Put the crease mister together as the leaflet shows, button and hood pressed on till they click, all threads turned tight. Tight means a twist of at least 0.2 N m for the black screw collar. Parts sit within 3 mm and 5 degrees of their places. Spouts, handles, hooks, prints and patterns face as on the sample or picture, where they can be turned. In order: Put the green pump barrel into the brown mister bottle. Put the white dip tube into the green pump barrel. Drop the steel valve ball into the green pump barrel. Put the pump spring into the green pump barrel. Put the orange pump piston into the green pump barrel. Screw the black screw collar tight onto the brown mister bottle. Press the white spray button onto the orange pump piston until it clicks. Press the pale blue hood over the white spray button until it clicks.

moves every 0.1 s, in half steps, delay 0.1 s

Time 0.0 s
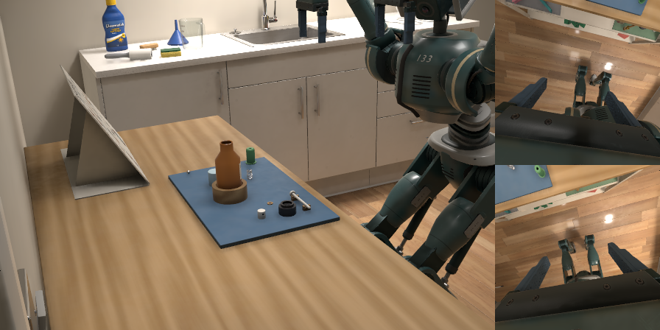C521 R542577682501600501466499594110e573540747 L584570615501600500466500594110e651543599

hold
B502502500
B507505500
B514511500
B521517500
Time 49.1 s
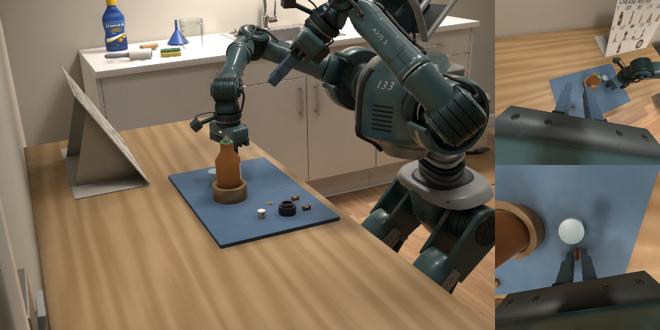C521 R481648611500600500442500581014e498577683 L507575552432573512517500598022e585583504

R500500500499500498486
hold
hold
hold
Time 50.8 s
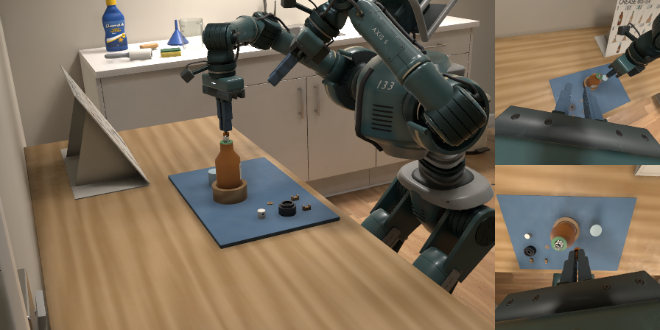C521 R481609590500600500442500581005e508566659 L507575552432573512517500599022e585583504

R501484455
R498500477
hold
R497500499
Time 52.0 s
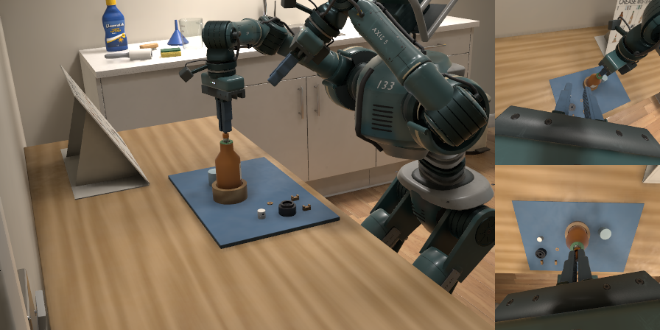C521 R481611584499600500442500581005e509568653 L508575552432573512517500598022e585583504

R499534498
R500532500
R500530500
R502528499
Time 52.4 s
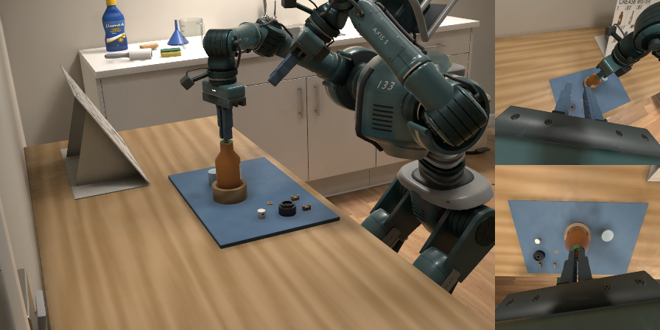C521 R481615584499600500442500582005e508570654 L508575552432573512517500598022e585583504

R502522499501500497500
R499522498
hold
hold
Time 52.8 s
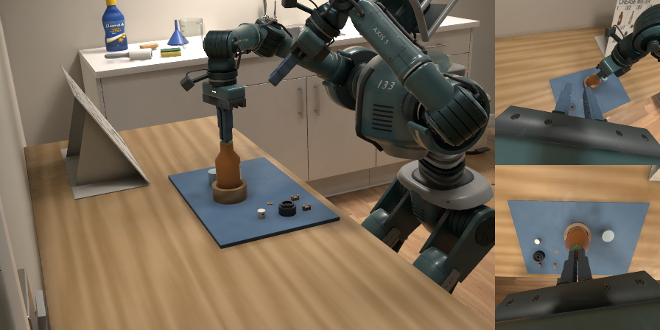C521 R481615584500600499442500582005e507570654 L508575552432573512517500598022e585583504

R502512499
R502502499502500499510
hold
R500498500
R500498500
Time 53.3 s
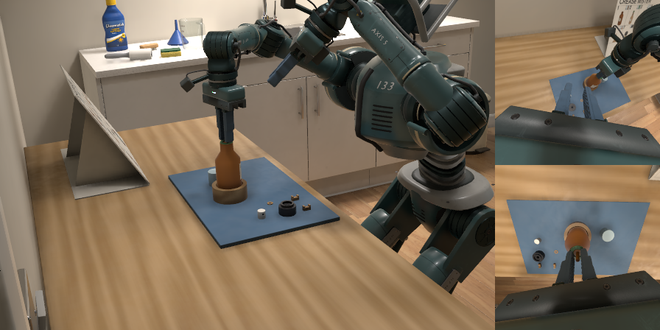C521 R481615584500600500442500582015e508570654 L507575552433573512517500598022e585583504

hold
hold
R500484500 L523500498
R503466496500500500540 L551500495
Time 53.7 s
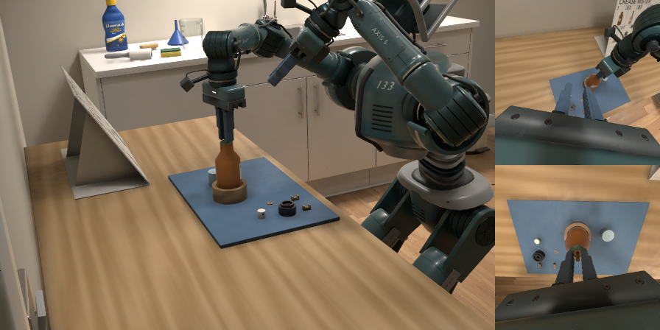C521 R481615584500600500442500582015e508570653 L508575552433573512517500598022e586583504

R519456484500498500540 L579498493
R537460471500496500538 L593500490
R558484454500490500500e529486464 L599500490e574512484
R572510443500488500500 L598500492
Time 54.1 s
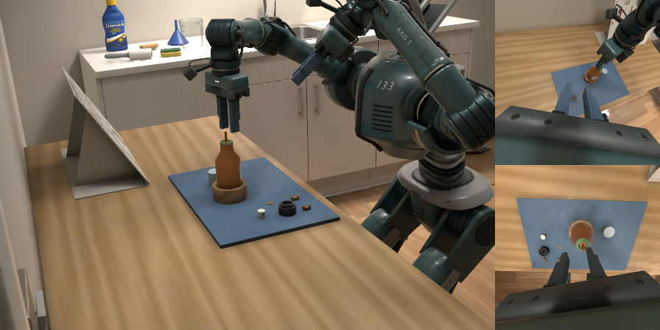C521 R486607580500600500441500580042e513567648 L524575550432573512517500599022e599586500

R577536438500486500500 L584500495
R573554440500484500500 L564502495
R566568448500484500500 L534502497
R561574452499484498500
